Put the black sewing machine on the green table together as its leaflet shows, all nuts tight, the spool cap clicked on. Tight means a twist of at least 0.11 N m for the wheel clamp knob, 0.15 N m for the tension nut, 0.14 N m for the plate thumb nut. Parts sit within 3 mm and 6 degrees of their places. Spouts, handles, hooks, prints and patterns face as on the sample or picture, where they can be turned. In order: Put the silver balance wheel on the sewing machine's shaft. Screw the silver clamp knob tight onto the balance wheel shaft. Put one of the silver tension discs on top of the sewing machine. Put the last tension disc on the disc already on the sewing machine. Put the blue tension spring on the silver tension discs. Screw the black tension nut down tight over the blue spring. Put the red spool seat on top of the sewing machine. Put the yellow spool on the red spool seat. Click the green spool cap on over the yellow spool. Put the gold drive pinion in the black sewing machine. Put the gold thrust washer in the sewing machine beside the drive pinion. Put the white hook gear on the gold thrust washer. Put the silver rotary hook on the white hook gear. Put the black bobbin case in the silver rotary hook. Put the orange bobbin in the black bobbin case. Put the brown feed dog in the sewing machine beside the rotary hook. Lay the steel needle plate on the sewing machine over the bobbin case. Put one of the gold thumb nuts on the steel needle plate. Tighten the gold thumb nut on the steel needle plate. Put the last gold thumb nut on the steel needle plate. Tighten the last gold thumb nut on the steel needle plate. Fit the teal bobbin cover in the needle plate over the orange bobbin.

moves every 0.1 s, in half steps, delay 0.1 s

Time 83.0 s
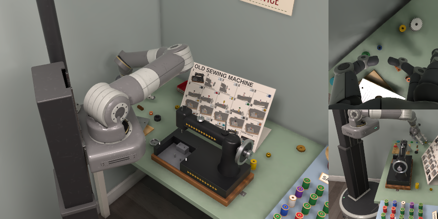C538 R449813686497595532599499511022t500476658i530625657m500522660r470622660e511705598

R487512518504506501500
R495506509
hold
R500500500
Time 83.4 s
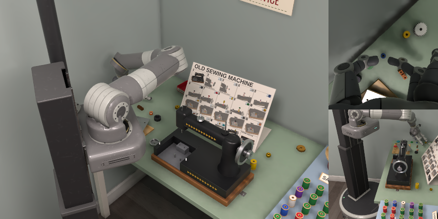C538 R445816691499594534600499506022t500476658i530625657m500522660r470622660e506708601

hold
hold
R504512501
R506522503
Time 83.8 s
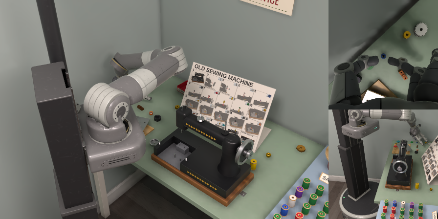C538 R445816691499594534600499506022t500476658i530625657m500522660r470622660e506708601

R504526503
R502524500
R500520498
R500514500500502500500e498516498
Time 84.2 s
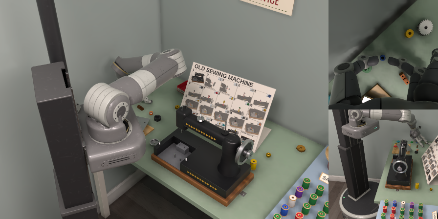C538 R446822691499594534600499506022t500476658i530625657m500522660r470622660e505712602

hold
hold
hold
Rt500504500m500496500r500503497
Rt500505500
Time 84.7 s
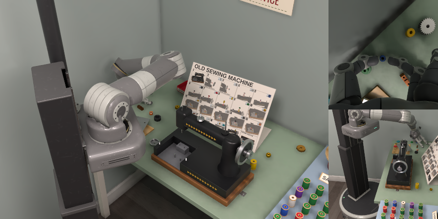C538 R446823692499594534600499506022t500477658i530625657m500521660r470622660e505714601

Rm500495500
Rt500504500m500495500
Rt500503500m500495500
Rt500503500m500495500
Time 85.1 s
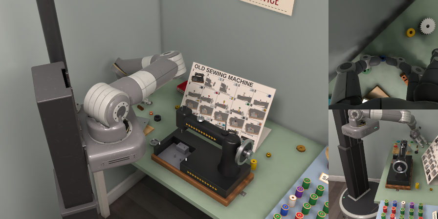C538 R446823692499594534600499506010t500482658i530625657m500515660r470621660e505714601

Rt500499500m500499500
Rt500501498i500497503m500497498r500502498
Ri500494505r500498501
Rt500503498i500493506m500496498r500496503
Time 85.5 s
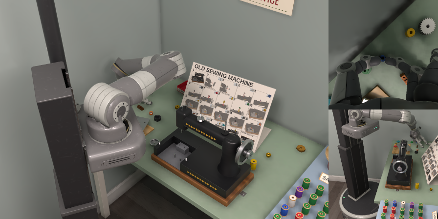C538 R446823692499594534600499506009t500481658i530623658m500514660r470620661e505714601

R500500500i500492506r500496503
Ri500492506r500497502
Ri500492506
R498500500i500492505r500498501
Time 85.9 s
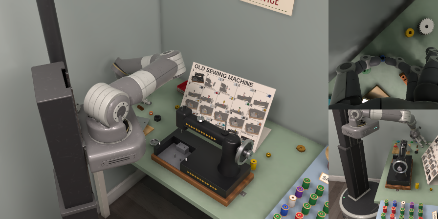C538 R446823692500594534600498506009t500481658i530614666m500514660r470615665e504713602

R498482500i500493504
R501464496
R517448482502498502500
R532442465500496502500
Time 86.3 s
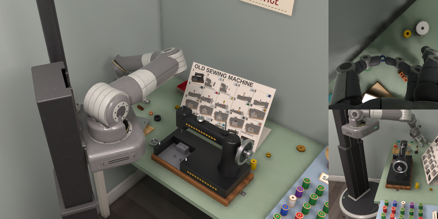C538 R447818691500594534600498506009t500481658i530606670m500514660r470609670e506711601

R547442449500494502500
R556444438500494500500e572454442
R559446432500494500500
R561448431
